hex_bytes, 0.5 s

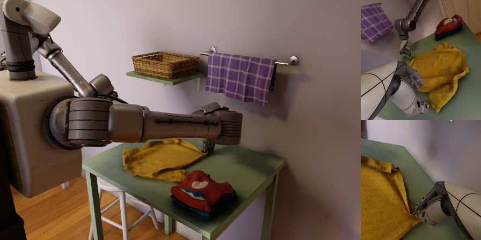R 120 636 1259, -7 99 -8, 19 9 98, 0, tips 18 46 134, 27 55 136, 5 54 137, -11 51 131. L -245 549 1283, 0 100 0, -99 0 13, 40, tips 14 -23 134, 25 -79 135, 7 -79 135, -11 -79 131. Base. Camera 662, 0 36 93, 100 0 0

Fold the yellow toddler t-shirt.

800800800800800800FFF8008008008008008008008008008008008008C58E98138147FCC0A9EB800800800800800800800800800800800800800800800
